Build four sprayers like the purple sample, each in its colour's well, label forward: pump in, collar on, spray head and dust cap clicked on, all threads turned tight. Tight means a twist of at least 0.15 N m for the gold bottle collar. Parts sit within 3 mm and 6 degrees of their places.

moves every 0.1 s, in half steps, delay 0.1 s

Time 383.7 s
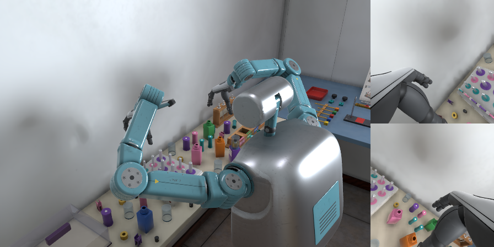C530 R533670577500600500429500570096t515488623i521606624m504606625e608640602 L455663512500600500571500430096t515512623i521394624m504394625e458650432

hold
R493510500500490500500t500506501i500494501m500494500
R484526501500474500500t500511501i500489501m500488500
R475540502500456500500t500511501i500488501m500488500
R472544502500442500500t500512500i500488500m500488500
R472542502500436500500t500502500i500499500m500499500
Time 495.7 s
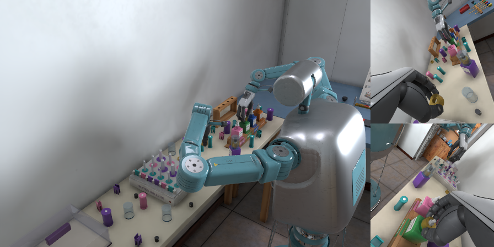C530 R571714632501600501422501438019t515530623i524564625m506563625e656656650 L516696552500600500500500400019t516471624i523437625m506437625e502665458

R499500498498582501500e538502492
R502500499500580500500e525518498
R500500500500580500500e509524503
R498500501500582500500e494524509
R498500501500590500500e470518513
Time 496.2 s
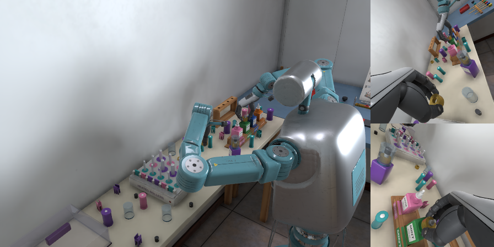C530 R571714631501600500400501507019t515530623i524564625m506563625e665657648 L516696552500600500500500400019t516471624i523437625m506437625e502665458

R498500501500600500500
R498500501501606502500t501523492
R498498501501610502500
R500500500500612500500e382456492
R498500501500612500500
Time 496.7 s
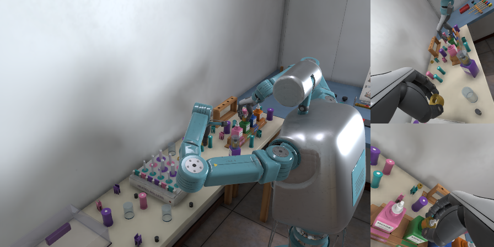C530 R571714631500600500446500584019t515530623i524563625m506563625e649656651 L516696552500600500500500400019t516471624i523437625m506437625e502665458

R498500501502614499500e386462473
R499500498501614497500e394450460
R500500500501612497500e409442450
R500498500500610500500e427454452 Lt500479493m500511495
R500498500500576500500
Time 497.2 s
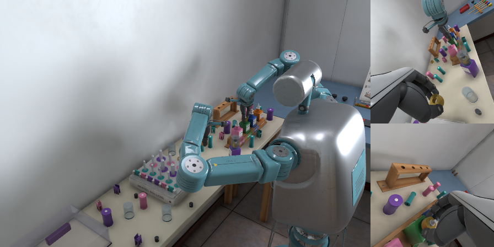C530 R571714631500600500543500590019t514529623i524563624m506563625e621644642 L516696551500600500500500400019t516471624i523437625m506437625e502665458

R500498500500532500500
hold
R500500500
Re497494495
Rt501512497i499494499m500493498
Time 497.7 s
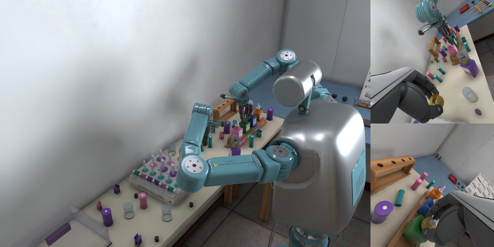C530 R571714631500600500564500577019t514529623i524563624m506563625e616642639 L516696552500600500500500400019t515471624i523437625m506437625e502665458

Rt499500500i500499500m500499500
R500500500500496500500t500499500i500501500m500501500
R500500500500490500500t500499500i500502500m500502500
R500500500500474500500t500499500i500503500m500502500
R500500500500452500500t500498500i500503500m500503500
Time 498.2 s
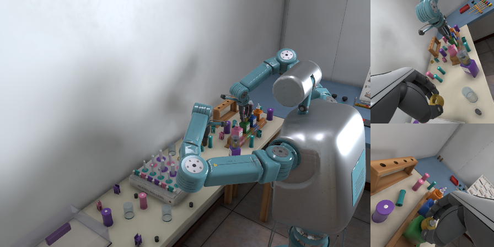C530 R571714631500600500559500581024t514527624i524565625m506566626e616641639 L516696552500600500500500400019t515471624i523437625m506437625e502665458

R500500500500428500500t500494500i500506500m500506500
R500500500500408500500t501495500e562494521
R501500502500394500500
R502500499500390500500m501502499e602512531
R502500499500390500500
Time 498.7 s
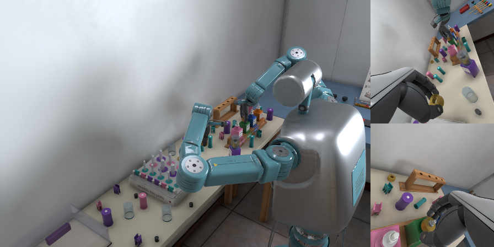C530 R571714631500600500486500599035t515522624i524572625m506572626e629640643 L516696551500600500500500400019t515471624i523437625m506437625e502665458

R500500500500390500500m501501500e625554530
R501500502500390500500
R501500502500394500500
R501500502498402501500
R499500503497410499500
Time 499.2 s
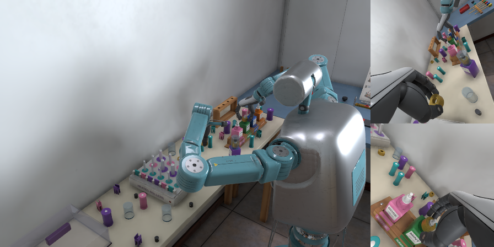C530 R571714631500600501410500543036t515521624i524572625m507573625e658653649 L516696552500600500500500400019t515471624i523437625m506437625e502665458

R499500503499414498500 Lt502479493
R498498501500416500500e509522503
R498500501501416502500e494528509
R499502503501412502500e476532511 Le499502503
R501502502500404500500e454534514
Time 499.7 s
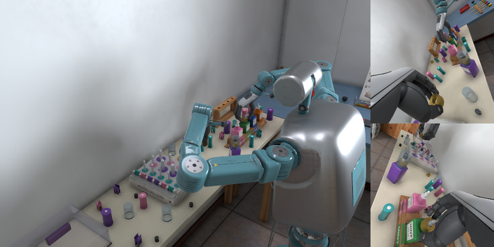C530 R571714632500600500406500467036t515521624i524572625m507573625e665660649 L516696552500600500500500400019t515471624i523437625m506437625e502665458

R500500500500394500500
R499500498500388500500
R499500498500386500500e403502506
R499500498500388500500
R499500498500388500500e396494492
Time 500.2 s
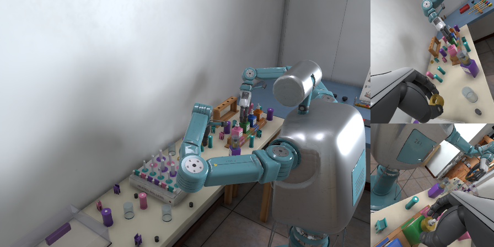C530 R571714632500600500474500403036t515521624i524572625m507573625e647665652 L516696552500600500500500400019t515471624i523437625m506437625e502665458

R500500500502388499500e398484484
R500500500502388499500
R500500500503388501500e417486476
R500502500503388501500e428464471
R498498501504388499500e441438465
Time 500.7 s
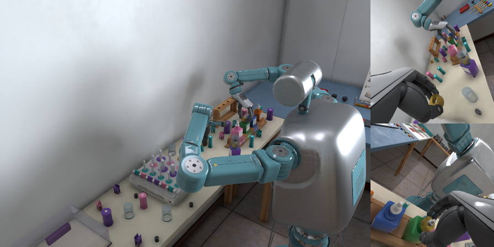C530 R571714631499600499569500428036t515521624i524572625m507573625e622663648 L516696552500600500500500400019t515471624i523437625m506437625e502665458

R501498502503396501500e457450471
R501500502502434499500
hold
R500500500500496500500
hold
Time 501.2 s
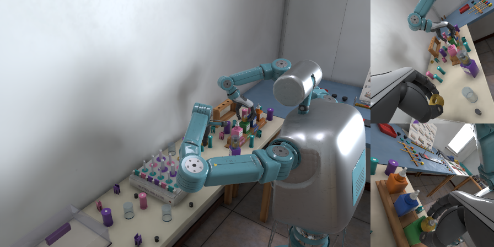C530 R571714632500600500598500479036t515521624i524572625m507573625e613655642 L516696552500600500500500400019t515471624i523437625m506437625e502665458

hold
Rt500502500i500498500m500497500
R500502500500502500500t500504500i500496500m500495500
Rm500495500 Lt503479493
R500500500500506500500t500503500i500496500m500495500
R500500500500514500500t500503500i500496500m500495500
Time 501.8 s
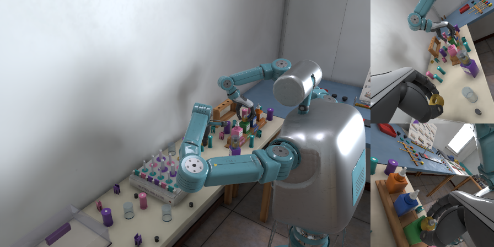C530 R571714631500600500598500479029t515524624i524569625m507569625e613655643 L516696552500600500500500400019t515471624i523437625m506437625e502665458

R500500500500534500500t500503500i500496500m500495500
R501500502500558500500t500503500i500496500m500495500e518504509
R501500502500584500500t500498500i500496500m500500499
R501500502500602500500t501505499i500499499m500497498e552502521
R500500500500610500500t502516496i499495498m499493497
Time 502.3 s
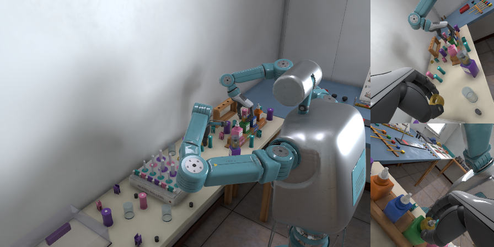C530 R571714631500600500581500441023t515526624i524564625m507564626e617656645 L516696552500600500500500400019t516471624i523437625m506437625e502665458

R500500500500610500500t503526492i498492497m499488495e578500523
R500500500500610500500t503526491i498490497m499487495
R500500500501612502500i498489496m499486494e599496516
R501500502499612503500i498488496
R503500501498612501500m500485494
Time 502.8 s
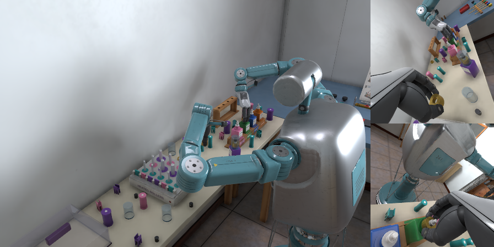C530 R571714632500600501493501400019t515529624i524563625m506564625e638656650 L516696552500600500500500400019t516471624i523437625m506437625e502665458

R502500499500612500500e597496494
R501500497500608500500
R500498500499596503500e565488486
R500500500498584501500
R499500498500578500500e530508495
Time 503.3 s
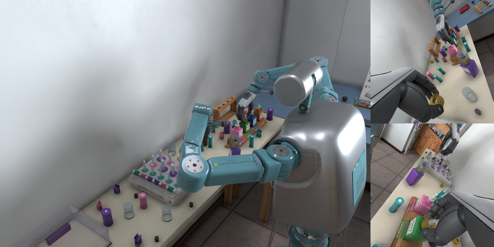C530 R571714632500600501413500450019t515529624i524563624m507564625e661655649 L516696551500600500500500400019t516471624i523437625m506437625e502665458

R501500497500578500500e517524501
R500500500500580500500e506526506 Lt501479493
R499500503500584500500e486518507
R498500501500594500500e463512513
R498500501501602502500
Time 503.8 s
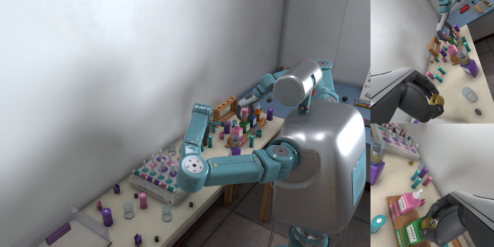C530 R571714631501600500402501520019t515529624i524563624m507564625e664659649 L516696552500600500500500400019t516471624i523437625m506437625e502665458

R498500501501608502500
R498498501500610500500
R499500498500612500500e377456488
R500500500500614500500
R500500500502614499500e391458469
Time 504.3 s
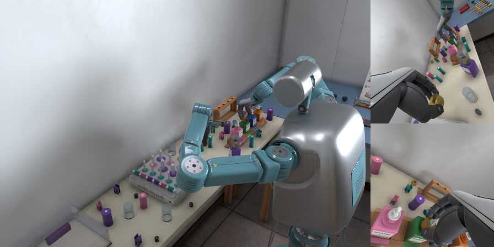C530 R571714631500600499461500592019t515529624i524563624m507564625e641653650 L516696552500600500500500400019t516471624i523437625m506437625e502665458

R500502500501612497500e399448456
R500500500501612497500e415446451
R500498500500602500500t501524491i499489497m499486494e436470461
R498498501500564500500
R498498501
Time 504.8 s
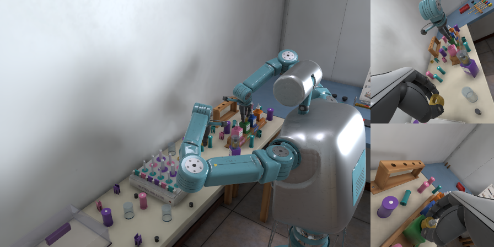C530 R571715631500600500556500583019t515529624i524563625m507564625e617643640 L516696551500600500500500400019t516471624i523437625m506437625e502665458

Lt500479493
hold
Rt502522492i498491497m499487495
Rt501510497i499496499m499494498
R502500499500498500500t500499500i500501500m500501500
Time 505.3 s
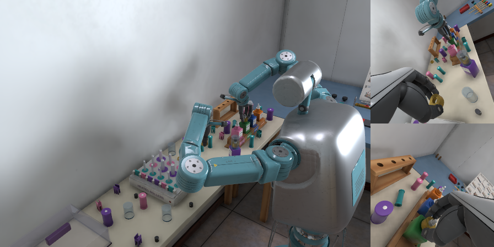C530 R571714631500600500564500577019t515529624i525563625m507564625e616643639 L516696552500600500500500400019t515471624i523437625m506437625e502665458

R502500499500494500500t500499500
R500500500500488500500t500499500i500502500m501502500
R500500500500470500500t500499500i500502500m500502500
R500500500500448500500t500497500i500504500m500504500e527490508
R500500500500424500500t500494500i500507500m500507500
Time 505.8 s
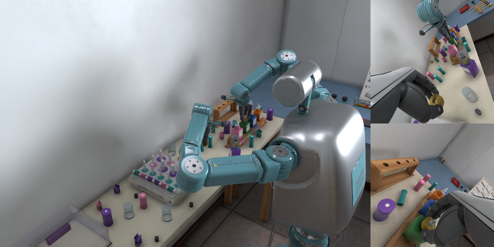C530 R571714631500600500555500584025t515526624i525565625m507566626e617642640 L516696552500600500500500400019t515471624i523437625m506437625e502665458

R500500500500404500500t500495500i499506500m500505499
R500502500500392500500e588504528
R500500500498390501500m499501500
R502498499500390500500e616528526
R502500499500390500500
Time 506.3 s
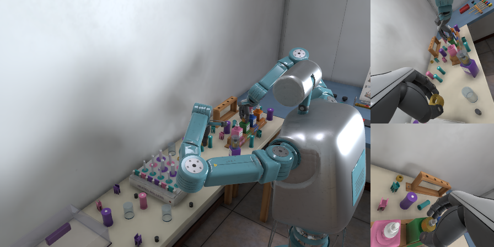C530 R571715631500600500472500596036t515521624i524572625m507572625e636643646 L516696552500600500500500400019t515471624i523437625m506437625e502665458

R500500500500392500500e616564516
R501500502500396500500
R502500503500402500500
R501500502498410501500
R499502503497416499500
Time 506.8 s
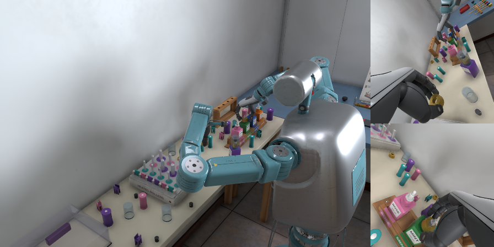C530 R571714631501600501405500532037t515521624i524572625m506573625e662656649 L516696552500600500500500400019t515471624i523437625m506437625e502665458

R498500504500418500500
R498500501501418502500e488524508 Le500500500
R500500500501414502500e473538510
R501502502500404500500
R500500500500392500500
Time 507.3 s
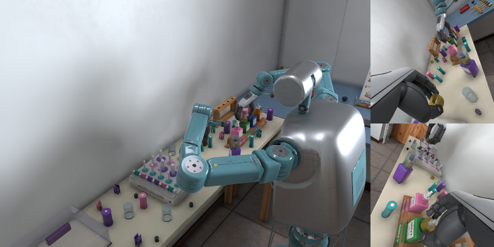C530 R571715632500600500409500458037t515521624i524572625m506573625e663663650 L516696552500600500500500400019t515471624i523437625m506437625e502665458

R499498498500388500500
R499500498500388500500
R499500498500388500500
R499500498502388499500e398498491
R499500498502388499500e400488483
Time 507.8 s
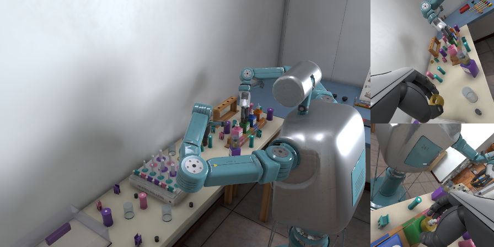C530 R571714632500600500486500401037t515521624i524572625m506573625e641666652 L516696552500600500500500400019t515471624i523437625m506437625e501665459

R500500500502388499500
R500502500503388501500e417486476
R498502501503388501500e430458470
R498500501503388501500e442440467
R501498502502398499500e460450472
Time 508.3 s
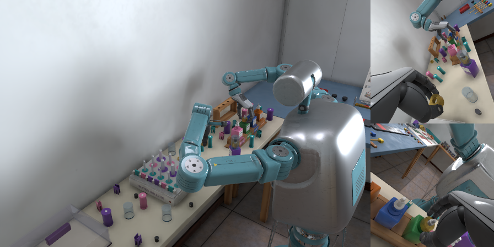C530 R571715631499600499577500436037t515521624i524572625m506573625e618661646 L516696552500600500500500400019t515471624i523437625m506437625e502665458

R501500502502438499500
hold
hold
R500500500500500500500
hold
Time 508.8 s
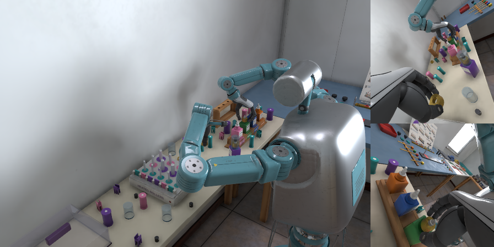C530 R571714631500600500598500479037t515521624i524572625m506573625e613655643 L516696552500600500500500400019t515471624i523437625m506437625e502665458

hold
Rt501503500i500498500m500497500
Rt501504500i500496500m500495500
R502500499500502500500m500495500
R502500499500506500500t500503500i500496500m500495500
R500500500500516500500t500503500i500496500m500495500
R498500501500536500500i500496500m500495500
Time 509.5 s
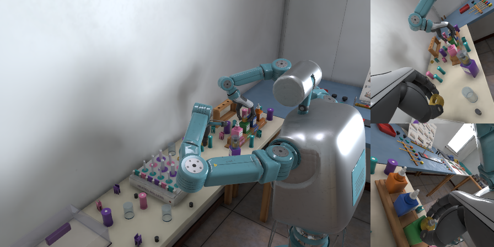C530 R571714631500600500597500478028t515525624i524568625m506567625e613655643 L516696552500600500500500400019t515471624i523437625m506437625e502665458

R500500500500560500500t500503500i500496500m500495500
R500500500500586500500t500498500i500496500m500500499e537506516
R501500502500602500500t501505499i500498499m500497498
R501500502500608500500t502516496i499495498m500493497e566502523
R500502500500610500500t503526492i498491497m500488495
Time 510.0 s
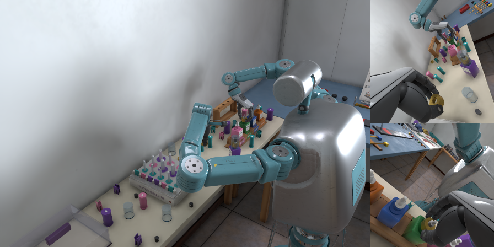C530 R571714631500600500567500426023t515525624i524563625m506564625e620657646 L516696552500600500500500400019t515471624i523437625m506437625e502665458

R500500500500610500500t503526491i498491497m499487495e590498520
R500500500498610501500i498490497m499485494 Lt502480493
R501500502501610502500e602496509
R501502502500610500500
R500500500500610500500
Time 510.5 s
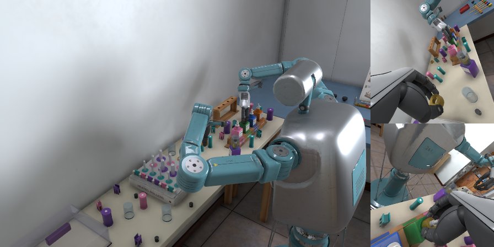C530 R571715632500600501473501404019t516529624i523562625m506564625e643656651 L516696552500600500500500400019t515472624i523437625m506437625e502665458

R502500499498608501500e588492487
R501500497499596503500
R499500498498586501500
R500500500500580500500e532502493
R500500500500578500500t501523492e519518499
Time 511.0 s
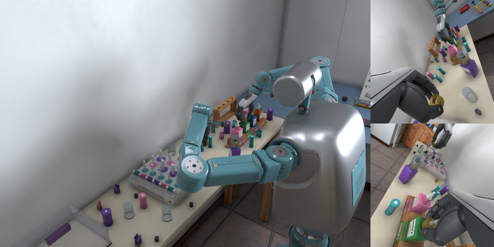C530 R571715631500600500407500463019t516529624i523562625m506564625e663655648 L516696552500600500500500400019t515472624i523437625m506437625e502665458

R500500500500580500500e503526505
R498502501500586500500e485524510
R498500501500594500500e463516513 Le500500500
R498500501500600500500
R498500501500606500500
